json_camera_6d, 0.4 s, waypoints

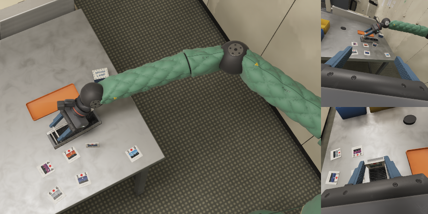R -371 88 1517, -68 61 40, -55 -79 27, 49. L -209 428 1205, -20 -79 58, 98 -21 4, 110. Camera 2345, 8 -38 -92
{"right": {"position": [-0.371, 0.088, 1.517], "rotation": [-0.482, 0.031, -0.875, -0.548, -0.790, 0.274], "gripper": 0.049}, "left": {"position": [-0.209, 0.428, 1.205], "rotation": [-0.091, -0.573, -0.815, 0.976, -0.212, 0.040], "gripper": 0.110}}

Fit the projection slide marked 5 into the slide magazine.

{"right": {"position": [-0.372, 0.090, 1.525], "rotation": [-0.483, 0.031, -0.875, -0.547, -0.791, 0.274], "gripper": 0.045}, "left": {"position": [-0.208, 0.427, 1.205], "rotation": [-0.090, -0.573, -0.815, 0.976, -0.212, 0.041], "gripper": 0.110}}
